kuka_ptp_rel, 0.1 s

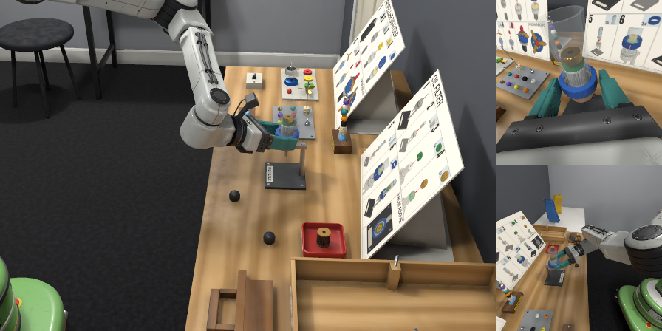R joints -37 70 119 110 7 -94 69, 866 -35 921, 89 31 -34, 32 -95 0, 63. Torso joints 514. Base. Camera 626 -1234 1652, 11 82 -56, 99 -12 1

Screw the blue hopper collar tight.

PTP_REL {A1 0.30, A2 -0.08, A3 -0.27, A4 -0.17, A5 -0.11, A6 -0.10, A7 0.15}
